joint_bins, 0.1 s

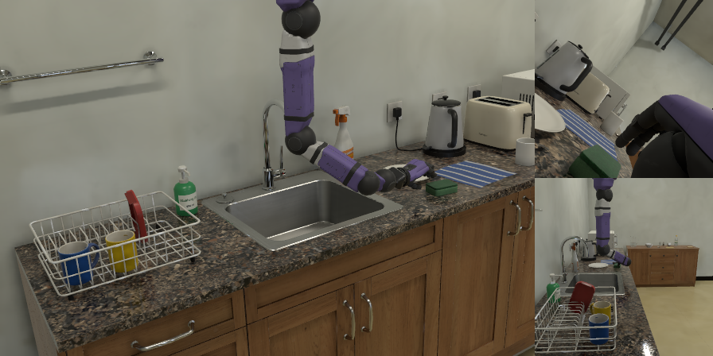R joints -124 -8 77 -64 1 -18, -408 103 69, -69 -12 -71, -70 -10 70, 35, tips 15 23 122, 21 73 123, 4 72 123, -13 73 119, -27 75 108. Torso joints 511. Base. Camera 994 1483 786, -47 -82 -34, -86 51 -6

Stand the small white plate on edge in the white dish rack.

118 130 120 124 132 121 95 128 128 128 128 128 128 128 128 128 128 128 128 128 128 128 128 128 128 128
